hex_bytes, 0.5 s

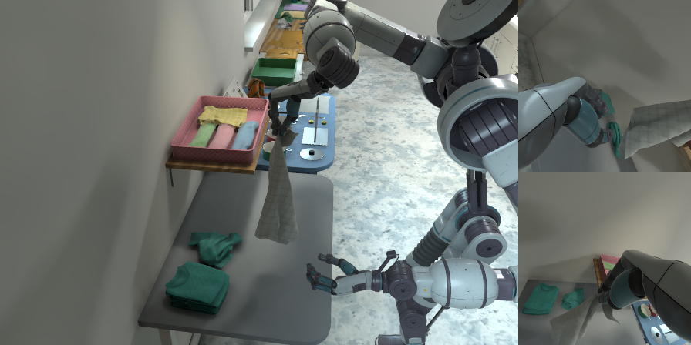R 51 603 1126, -18 98 -2, -81 -13 58, 0, tips 21 49 154, 30 64 155, 6 61 154. L 171 1003 984, -71 1 71, 70 -16 70, 33, tips 21 -31 153, 30 -85 155, 6 -85 155. Base. Camera 1892, -1 56 83, 100 1 0

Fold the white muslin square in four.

8D87D87D27D27BAA1CFFF80080080080080080080080080079B7D28078BA8E0750B8D800800800800800800800800800800800800
